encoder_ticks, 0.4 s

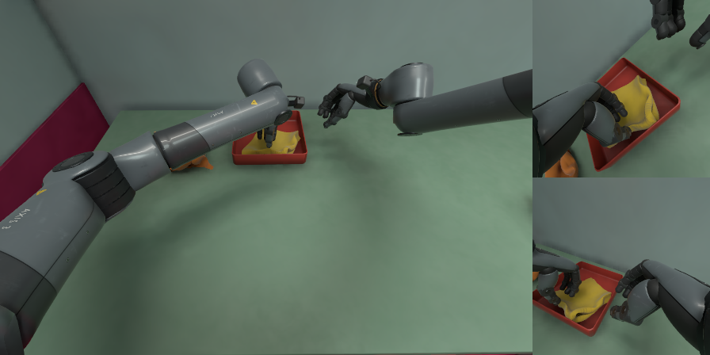R joints 111 63 -139 95 52 8 105, 693 -163 139, 3 51 -86, 99 9 8, 26, tips 17 25 124, 25 68 125, 6 68 125, -14 68 121. L joints 67 24 -59 75 47 -77 55, 682 -11 72, -17 0 -99, -98 9 17, 19, tips 17 -29 124, 25 -65 125, 6 -65 125, -14 -64 121. Torso joints 582. Base. Head 0 49. Camera 129 0 535, 66 0 -75, 0 -100 0
3315,2767,472,3131,2636,2137,3244,26,17,25,124,25,68,125,6,68,125,-14,68,121,2814,2326,1372,2899,2588,1174,2672,19,17,-29,124,25,-65,125,6,-65,125,-14,-64,121,582,0,0,2048,2047,2602

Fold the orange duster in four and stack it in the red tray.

3315,2767,472,3131,2636,2136,3244,27,17,26,124,25,68,125,6,68,124,-14,67,121,2795,2370,1388,2990,2581,1134,2694,19,17,-29,124,25,-64,125,6,-64,125,-14,-64,121,582,0,0,2048,2047,2602
